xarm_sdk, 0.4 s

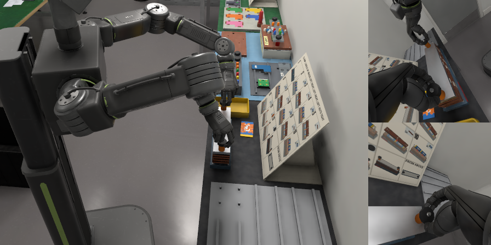R 482 -98 110, 0 0 -100, 56 -83 0, 22, tips 3 22 103, 21 56 105, 6 59 105, -8 34 48, -18 34 43. L 551 120 111, 0 0 -100, 5 100 0, 22, tips 14 -23 104, 20 -59 106, 4 -56 105, -8 -35 48, -18 -33 44. Base. Camera 206 -932 899, 14 76 -63, 98 -18 -1
right.set_servo_cartesian([482.0, -98.4, 109.9, 179.9, 0.0, 34.1])
right.set_gripper_position(235)
right.move_thumb(2.7, 22.4, 102.6)
right.move_index(21.0, 56.0, 104.8)
right.move_middle(6.3, 58.5, 104.8)
right.move_ring(-7.8, 34.4, 47.8)
right.move_little(-17.9, 33.8, 43.5)
left.set_servo_cartesian([551.0, 119.9, 110.6, -179.8, 0.2, 176.9])
left.set_gripper_position(233)
left.move_thumb(14.1, -22.5, 104.1)
left.move_index(20.1, -58.6, 106.0)
left.move_middle(4.0, -55.7, 105.0)
left.move_ring(-7.9, -34.5, 48.0)
left.move_little(-17.9, -33.5, 43.8)
base.move(0.0, 0.0, 0.0)

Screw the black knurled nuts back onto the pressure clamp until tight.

right.set_servo_cartesian([480.4, -98.6, 111.8, 179.7, 0.0, 32.8])
right.set_gripper_position(86)
right.move_thumb(21.7, 41.4, 97.6)
right.move_index(18.2, 47.7, 102.2)
right.move_middle(4.4, 47.2, 100.2)
right.move_ring(-8.8, 35.2, 47.0)
right.move_little(-17.7, 33.9, 43.4)
left.set_servo_cartesian([548.4, 120.5, 110.9, -179.9, -0.2, 175.4])
left.set_gripper_position(81)
left.move_thumb(11.3, -41.3, 98.1)
left.move_index(18.4, -41.8, 100.9)
left.move_middle(4.4, -46.8, 101.8)
left.move_ring(-8.9, -35.7, 46.7)
left.move_little(-17.9, -34.7, 42.6)
base.move(0.1, 0.1, 0.0)
